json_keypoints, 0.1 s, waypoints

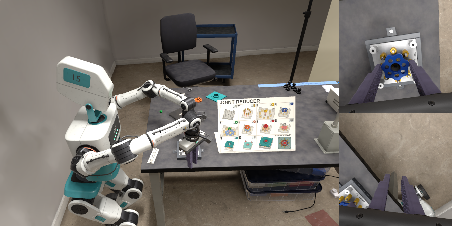R 555 -195 121, 0 0 -100, -69 -73 0, 25. L 544 11 67, 0 0 -100, 1 -100 0, 62. Base. Camera 522 -1004 990, -6 82 -57, 100 3 -6
{"right": {"points": [554.9, -195.6, 240.9, 570.0, -179.1, 120.9, 539.3, -211.5, 120.9]}, "left": {"points": [544.6, 10.4, 186.9, 545.0, -30.0, 66.7, 544.0, 51.7, 67.0]}, "base": [0.0, 0.0, 0.000]}

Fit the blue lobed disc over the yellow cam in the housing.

{"right": {"points": [554.7, -195.7, 240.7, 569.7, -178.9, 120.7, 539.3, -211.5, 120.6]}, "left": {"points": [544.4, 10.3, 187.3, 545.3, -34.6, 67.1, 543.5, 56.1, 67.4]}}
